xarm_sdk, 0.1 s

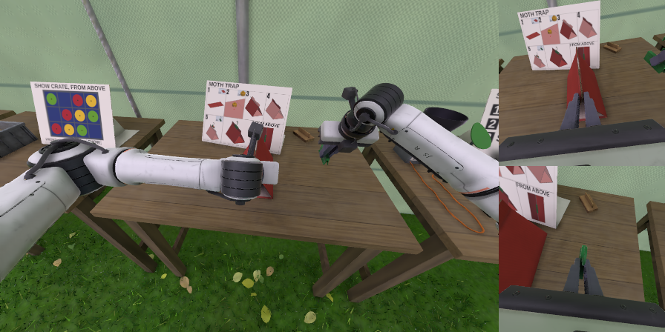R 629 -205 149, 53 -1 -85, -1 -100 0, 10. L 540 36 149, 79 -1 -61, -1 -100 0, 12. Base. Head 6 41. Camera 153 8 492, 75 8 -66, 10 -99 0
right.set_servo_cartesian([628.9, -204.7, 149.4, 179.9, -31.9, -0.4])
right.set_gripper_position(69)
left.set_servo_cartesian([539.8, 35.5, 148.8, 180.0, -52.4, -0.7])
left.set_gripper_position(77)
base.move(0.0, 0.0, 0.0)
head.move(5.8, 41.5)

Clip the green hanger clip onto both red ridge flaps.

right.set_servo_cartesian([633.3, -159.1, 168.4, 179.9, -31.9, -0.3])
right.set_gripper_position(3)
left.set_servo_cartesian([540.0, 35.7, 146.9, 180.0, -52.1, -0.8])
left.set_gripper_position(64)
base.move(0.2, 0.0, 0.0)
